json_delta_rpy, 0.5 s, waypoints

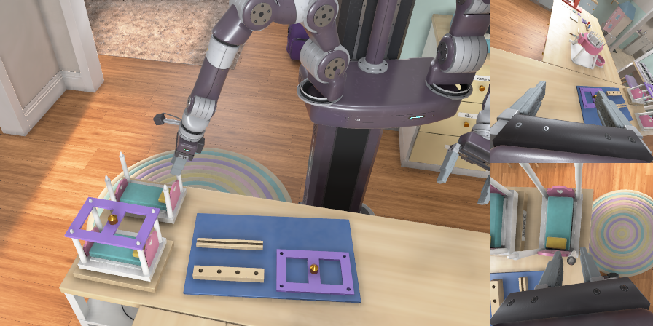R 175 -600 131, -1 -38 -93, -100 4 -1, 34. L 450 69 268, 67 -52 -53, -41 -85 32, 94. Base. Camera 1100 -484 1007, -72 6 -69, 8 100 0

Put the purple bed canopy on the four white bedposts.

{"right": {"position": {"x": 2.4, "y": 4.2, "z": 20.9}, "rotation": {"roll": 0.1, "pitch": 0.4, "yaw": 0.0}, "grip": 0.37}, "left": {"position": {"x": -0.3, "y": 0.2, "z": 0.1}}, "base": {"forward": 0.1, "left": 0.5, "turn_left": 0.0}}
